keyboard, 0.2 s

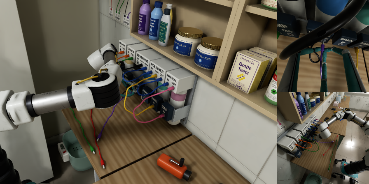R 10 671 1018, 58 78 25, 27 11 -96, 8, tips 0 -14 198, 8 6 198, 0 7 195. Base. Camera 780, 4 54 84, 100 -8 0

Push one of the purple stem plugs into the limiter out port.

> d4 w2 z13
